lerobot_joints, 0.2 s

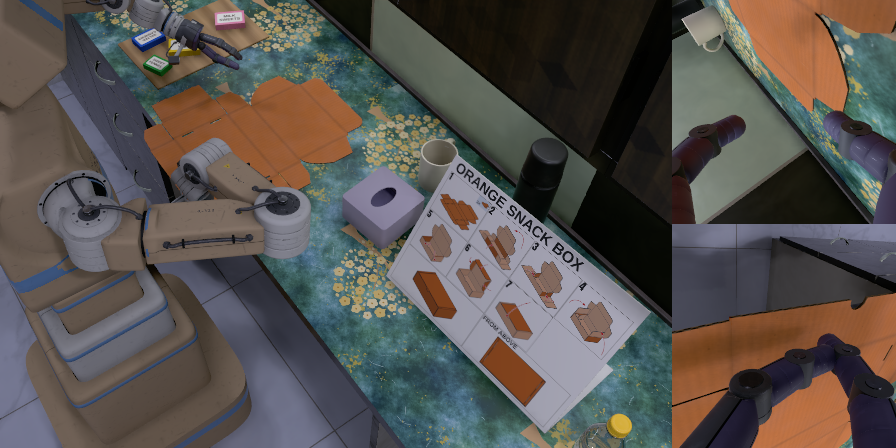R joints 88 33 -97 139 -57 -26 94, 280 -65 826, 16 52 -84, -8 86 51, 0, tips 0 26 136, 0 32 156. L joints 55 56 -57 96 -32 8 40, 540 203 892, 54 -74 -41, 11 54 -83, 53, tips 0 35 146, 0 -34 147. Torso joints 412. Base. Camera -32 -1018 2006, 35 49 -80, 81 -58 0
{"right_j1.pos": 88.2, "right_j2.pos": 33.2, "right_j3.pos": -96.8, "right_j4.pos": 139.4, "right_j5.pos": -56.7, "right_j6.pos": -26.0, "right_j7.pos": 94.3, "right_grip.pos": 0, "right_thumb_x.pos": 0.0, "right_thumb_y.pos": 26.2, "right_thumb_z.pos": 136.3, "right_index_x.pos": 0.0, "right_index_y.pos": 32.3, "right_index_z.pos": 155.7, "left_j1.pos": 55.5, "left_j2.pos": 55.6, "left_j3.pos": -57.3, "left_j4.pos": 95.7, "left_j5.pos": -31.8, "left_j6.pos": 8.0, "left_j7.pos": 39.7, "left_grip.pos": 42, "left_thumb_x.pos": 0.0, "left_thumb_y.pos": 35.4, "left_thumb_z.pos": 146.4, "left_index_x.pos": 0.0, "left_index_y.pos": -34.4, "left_index_z.pos": 146.5, "t1.pos": 411.7, "forward.pos": 0.0, "left.pos": 0.0, "turn_left.pos": 0.0}

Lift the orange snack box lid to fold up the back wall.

{"right_j1.pos": 83.7, "right_j2.pos": 33.5, "right_j3.pos": -97.7, "right_j4.pos": 138.2, "right_j5.pos": -54.4, "right_j6.pos": -29.5, "right_j7.pos": 89.8, "right_grip.pos": 0, "right_thumb_x.pos": 0.0, "right_thumb_y.pos": 32.0, "right_thumb_z.pos": 130.3, "right_index_x.pos": 0.0, "right_index_y.pos": 19.2, "right_index_z.pos": 155.8, "left_j1.pos": 50.1, "left_j2.pos": 53.4, "left_j3.pos": -55.0, "left_j4.pos": 89.4, "left_j5.pos": -24.0, "left_j6.pos": 15.5, "left_j7.pos": 38.8, "left_grip.pos": 43, "left_thumb_x.pos": 0.0, "left_thumb_y.pos": 35.2, "left_thumb_z.pos": 146.4, "left_index_x.pos": 0.0, "left_index_y.pos": -34.6, "left_index_z.pos": 146.5, "t1.pos": 411.6, "forward.pos": 0.0, "left.pos": -0.2, "turn_left.pos": 0.0}
